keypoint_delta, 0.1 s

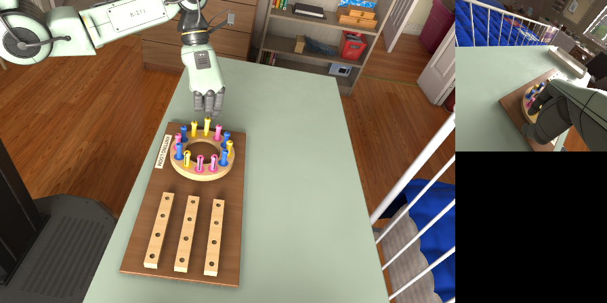R 20 496 658, 8 98 16, 30 13 -95, 10, tips 20 36 149, 21 77 150, 8 52 88, -13 48 79. Camera 582, 9 70 71, 99 -13 0

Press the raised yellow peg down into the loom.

R500512499498500504499500504t500500500i500500500m499500501r500500500
